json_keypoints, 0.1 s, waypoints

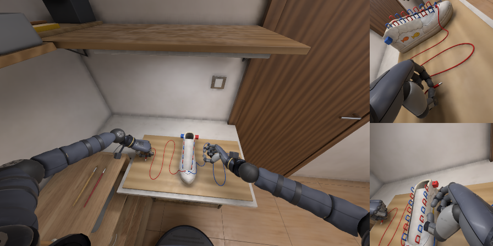R 475 -56 1002, 7 86 -50, 100 -9 -2, 5, tips 17 32 106, 18 61 108, 6 44 74, -10 40 66, -21 39 60. L 502 267 887, 0 -1 -100, -18 98 -1, 0, tips 18 -36 105, 20 -52 107, 6 -45 63, -10 -43 56, -22 -42 51. Base. Camera 132 7 1558, 71 6 -70, 8 -100 0
{"right": {"points": [466.5, -160.1, 1062.1, 462.5, -55.3, 1002.5, 487.5, -57.6, 1002.0], "thumb": [17.4, 32.4, 106.4], "index": [17.9, 61.5, 107.5], "middle": [6.3, 43.6, 74.4], "ring": [-10.0, 40.1, 66.1], "little": [-21.4, 39.1, 59.9]}, "left": {"points": [501.6, 267.9, 1007.5, 499.7, 277.0, 887.4, 503.4, 257.4, 887.5], "thumb": [17.9, -36.3, 105.3], "index": [19.5, -52.4, 107.2], "middle": [6.5, -45.1, 62.6], "ring": [-10.1, -42.5, 56.0], "little": [-21.9, -41.6, 50.7]}, "base": [0.0, 0.0, 0.000]}

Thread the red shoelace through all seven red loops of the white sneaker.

{"right": {"points": [466.2, -160.1, 1062.2, 462.6, -55.4, 1002.5, 486.9, -57.6, 1002.1], "thumb": [17.4, 31.5, 106.3], "index": [17.4, 61.6, 107.5], "middle": [6.0, 43.9, 73.8], "ring": [-10.1, 40.3, 66.5], "little": [-21.1, 39.5, 59.7]}, "left": {"points": [485.6, 245.4, 1017.4, 482.5, 253.2, 897.3, 489.1, 234.3, 897.6], "thumb": [18.5, -39.5, 104.0], "index": [20.1, -49.6, 105.0], "middle": [6.5, -44.8, 62.8], "ring": [-10.6, -42.1, 56.6], "little": [-21.5, -41.6, 50.6]}, "base": [0.0, 0.0, -0.001]}
